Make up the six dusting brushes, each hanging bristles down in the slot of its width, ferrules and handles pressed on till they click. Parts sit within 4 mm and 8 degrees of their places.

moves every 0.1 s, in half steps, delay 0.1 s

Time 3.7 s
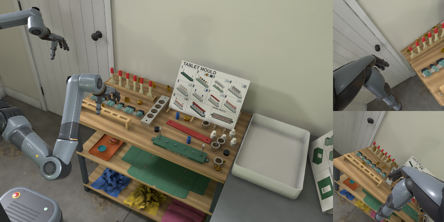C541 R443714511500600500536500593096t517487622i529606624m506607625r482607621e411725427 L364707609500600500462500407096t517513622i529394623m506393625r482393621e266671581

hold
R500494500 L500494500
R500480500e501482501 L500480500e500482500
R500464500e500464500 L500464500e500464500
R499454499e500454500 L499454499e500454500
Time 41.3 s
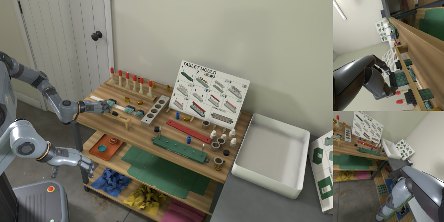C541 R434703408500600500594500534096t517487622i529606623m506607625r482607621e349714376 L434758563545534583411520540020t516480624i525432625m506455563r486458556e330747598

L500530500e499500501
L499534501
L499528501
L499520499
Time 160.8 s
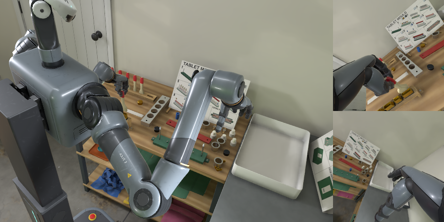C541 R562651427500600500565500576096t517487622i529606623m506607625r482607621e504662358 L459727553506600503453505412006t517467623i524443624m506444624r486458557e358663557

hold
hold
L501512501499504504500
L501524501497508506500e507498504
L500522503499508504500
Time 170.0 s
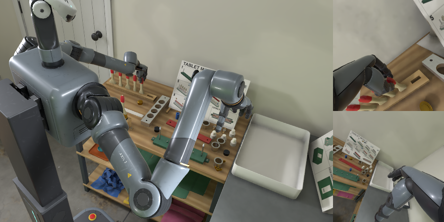C541 R562651427500600500565500576096t517487622i529606623m506607625r482607621e504662358 L479755627501600499456500410010t516470624i524443625m506443625r487460567e399673556

L500490500t504469487i499514493m500513492r500500497
L500474500t506460479i498520490m500518489
L496456499r500500497
L483446492i498521490m500519489r500500497
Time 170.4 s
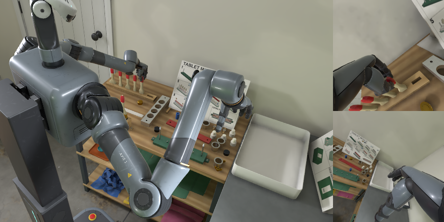C541 R562651427500600500565500576096t517487622i529606623m506607625r482607621e504662358 L479751627501600500456500410006t517466623i524443624m506444624r487460564e398672557

L451444474r500500497
L419448455r500500497e379456517
L397454444500500497500e367452506
L388462438500500497500i498522490r500499497e368448490
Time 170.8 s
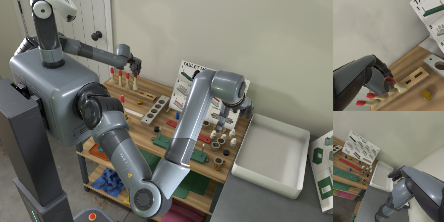C541 R563651427500600500565500576096t517487622i529606623m506607625r482607621e504662358 L467740620502600501456501410006t517466623i524443624m506444624r487460560e381665561

L388466436
L391466435499500499500
L391466435499500499500r500499499
R501500499 L392466437499500499500
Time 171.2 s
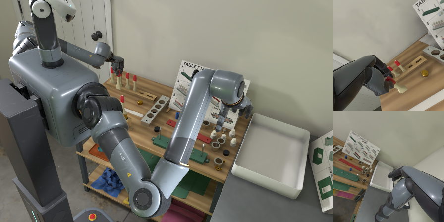C541 R562651428500600500565500576096t517487622i529606623m506607625r482607621e504662358 L446733609503600502457503410006t517466623i524443625m506443624r487459558e354653557

L391466438499500499500
R499500499 L390466437499500499500r500499499
L388464436
R500500500 L390468434500500500500
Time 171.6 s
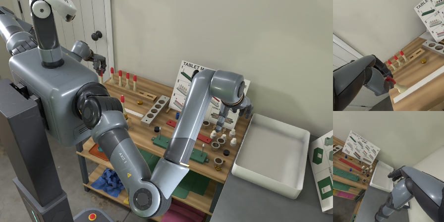C541 R562651427500600500565500576096t517487622i529606623m506607625r482607621e504662358 L420724594505600503456504410006t517466623i524443625m506443624r486458557e336634546

L395480439501500499500
L407498445e495422444
L439526463496500499500
L470544486
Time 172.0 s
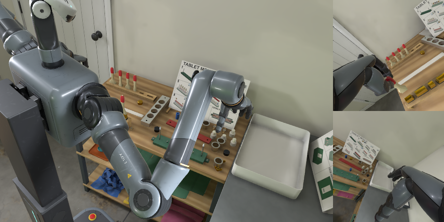C541 R562651427500600500565500576096t517487622i529606623m506607625r482607621e504662358 L400721582505600504457506410006t517466623i524443625m506443624r486457556e332611533

L490536499
hold
hold
L500498497
